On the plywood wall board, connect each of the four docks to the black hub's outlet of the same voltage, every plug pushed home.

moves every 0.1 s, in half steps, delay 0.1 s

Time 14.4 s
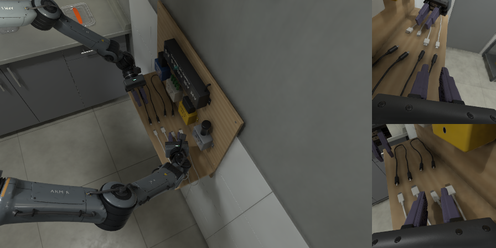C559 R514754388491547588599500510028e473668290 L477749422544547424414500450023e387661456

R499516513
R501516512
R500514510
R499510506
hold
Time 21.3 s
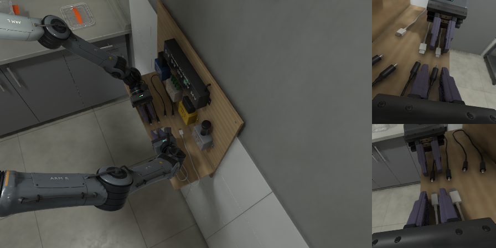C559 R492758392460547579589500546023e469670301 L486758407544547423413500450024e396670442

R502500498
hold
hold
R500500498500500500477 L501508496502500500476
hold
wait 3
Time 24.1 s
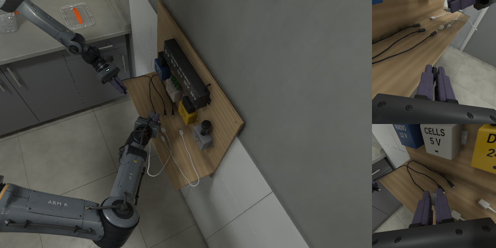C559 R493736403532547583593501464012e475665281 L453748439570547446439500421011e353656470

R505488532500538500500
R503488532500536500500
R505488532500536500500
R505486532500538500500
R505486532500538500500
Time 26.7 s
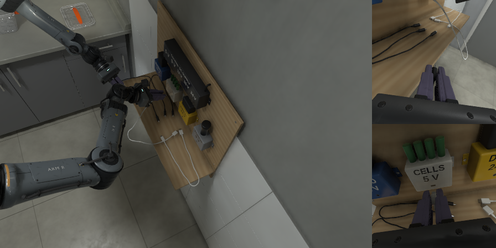C559 R500729424579547540546500411012e460675316 L453748439570547446439500421011e353656470

R516500509
R514498507500500500500
R514496507
R518492508
R525490511
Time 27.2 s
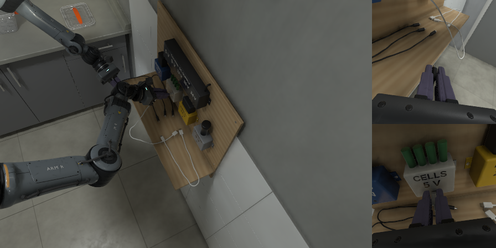C559 R503729425578549540546500411012e459674318 L453748438570547446439500421011e353656470

R527486513
R529486512
hold
hold
R515490505
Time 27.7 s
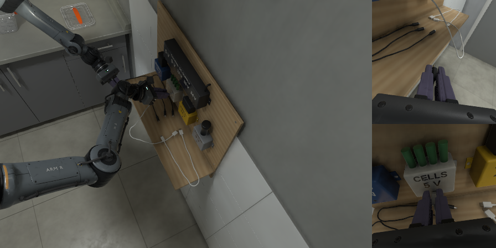C559 R503729425577550539546499411012e459674318 L452748438569547446439500421011e353656470

R500492498
R481498490
R468500482 L500500498
R465506481
R472506485
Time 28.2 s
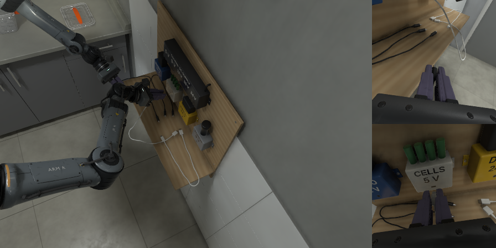C559 R498728423578547540546500411012e461674316 L453748439570547446439500421011e353656471

R484502491
hold
hold
hold
R519500510
R535498519
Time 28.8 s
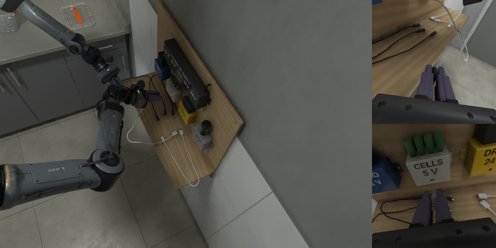C559 R496729421578547540546500411012e461674315 L453748439570547446439500421011e353656470

R532498518
R521498512
R516500509
R516498507
R513496505
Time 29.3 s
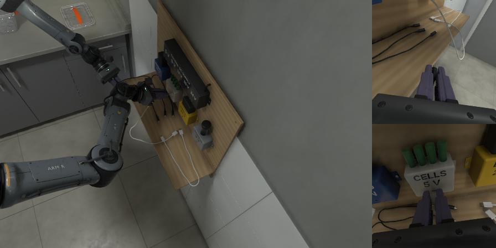C559 R502729425578547540546500411012e460674318 L453748439570547446439500421011e353656470

R518494506502500498500
R522490509
R525488511
R523488511
hold
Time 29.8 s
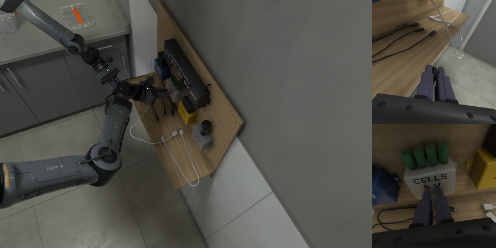C559 R504728426578549540546500411012e459674318 L452748438570547446439500421011e353656470

R518488508
hold
R516488509
R511490506
R507494503
R500496500
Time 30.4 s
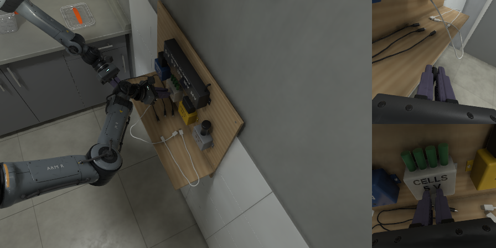C559 R504728426578548540546500411012e459674318 L453748439570547446439500421011e353656471

R496500499
R496500499
hold
hold
R496500499500500500515
hold
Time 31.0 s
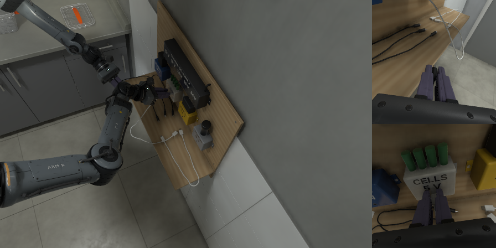C559 R504729426579546541546500411012e459674318 L453748439570547446439500421011e353656471

hold
hold
hold
hold
R493492495
R479476488
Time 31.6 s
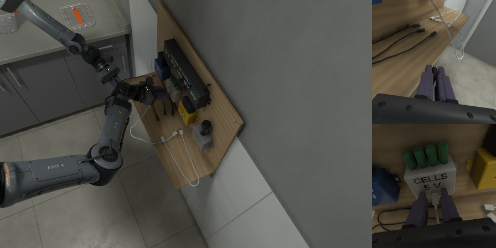C559 R503728426579546541546500411027e460674318 L453748439570547446439500421011e353656470

R465462481
R455456473
R464464455500498500500
R485482432500490500500e537490425
R508500412500484500500
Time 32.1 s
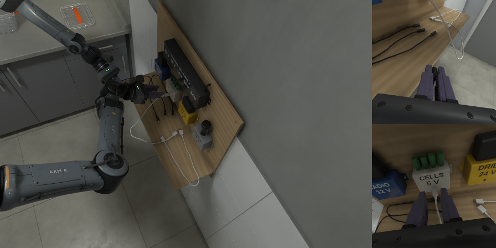C559 R494719419578547541547500412027e466671310 L453748439570547446439500421011e353656470

R518512402498482500500
R524518403500482500500
R523524407500482500500
R521538418500482500500
R519558435500482500500
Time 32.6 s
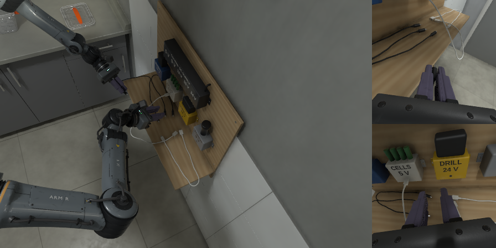C559 R498722393570547553560500420027e475666282 L453748439570547446439500421011e353656470

R517578453500482500500
R515590466500484500500
R511586475500486500500
R508568482500488500500
R506544489500492500500
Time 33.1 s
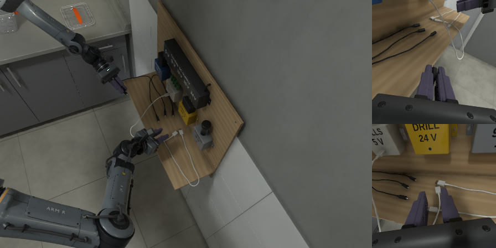C559 R503743381561547564572500431027e473668272 L453748439570547446439500421011e353656470

hold
hold
hold
R500500500
R508504509
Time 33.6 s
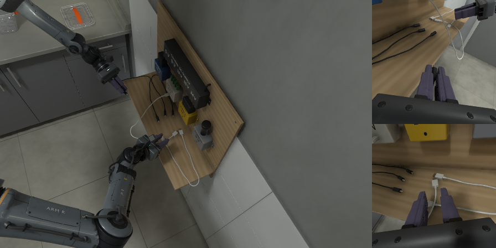C559 R503748379559547566575500433027e472669272 L453748439570547446439500421011e353656470

R521512522
R532516536
R537520539
R534520536
R526518527500502500500
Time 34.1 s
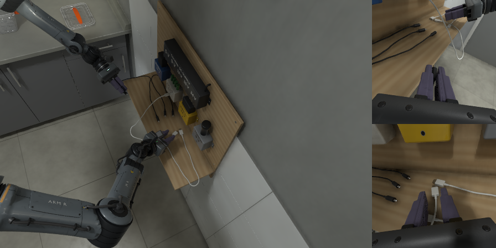C559 R512753388559547566575500433027e470672282 L453748439570547446439500421011e353656470

R519514521
R511512514
R508514509
R506516507
R505512505
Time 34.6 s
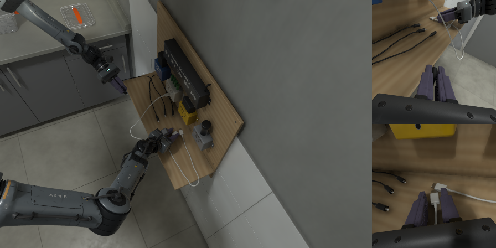C559 R515757392559547566574500433027e469675287 L453748439570547446439500421010e353656470

R503506503
hold
hold
R500500500498500500473
hold
hold
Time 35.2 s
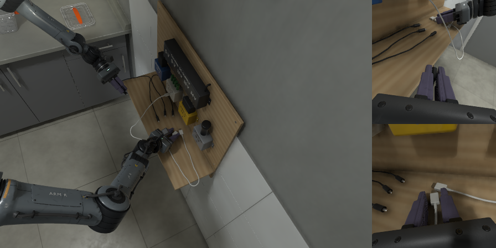C559 R515758392559547565574500433027e468675288 L453748439570547446439500421010e353656470

hold
hold
hold
hold
hold
R497494495
